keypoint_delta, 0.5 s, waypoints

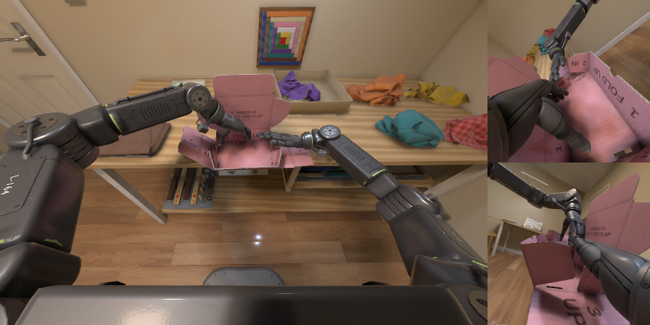R 108 462 402, -67 71 -24, -74 -59 34, 25, tips 46 87 62, 22 120 82, 3 129 86, -15 122 82, -33 104 70. L -32 411 413, 0 100 1, -98 0 -19, 81, tips 13 10 103, 18 -89 104, 3 -89 105, -10 -90 102, -23 -87 86. Base. Head 0 52. Camera 1292, 0 79 62, 100 0 0

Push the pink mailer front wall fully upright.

R499507503504499491498496497t501501500i500500500m500500500r500499501l495493507 L507471433553510476522483531t500500500i500500500m500500500r500501500l500499500 B500500500
